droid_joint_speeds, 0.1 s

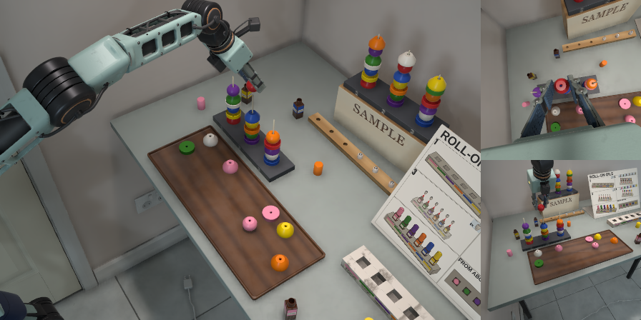R joints 7 60 33 45 -38 52 19, 837 62 233, 50 0 -87, 2 -100 0, 35. Torso joints 373. Camera 197 -749 1091, 39 53 -75, 80 -60 -1

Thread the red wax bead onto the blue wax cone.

[0.01, 0.04, -0.04, 0.08, -0.01, -0.12, 0.03, 0.78, 0.000]
